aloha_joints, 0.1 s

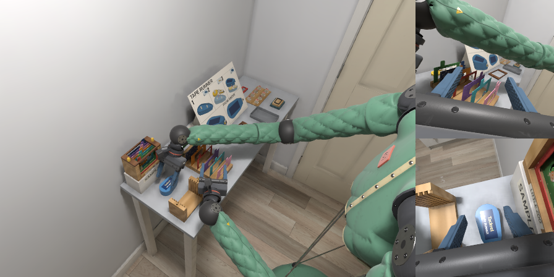R joints 40 18 -48 84 -119 76 -43, 823 49 88, 5 53 -85, 100 -9 0, 68. L joints -2 7 -18 111 -99 48 -67, 644 -50 173, 41 -91 0, -91 -41 0, 80. Torso joints 851. Camera 373 588 1048, 30 -63 -71, -88 -47 4
[-0.027, 0.130, -0.306, 1.943, -1.729, 0.839, -1.168, 0.73, 0.692, 0.307, -0.835, 1.458, -2.081, 1.320, -0.750, 0.62, 0.851]

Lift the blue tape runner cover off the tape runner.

[-0.027, 0.130, -0.305, 1.943, -1.728, 0.839, -1.168, 0.73, 0.683, 0.299, -0.847, 1.418, -2.086, 1.295, -0.774, 0.62, 0.851]
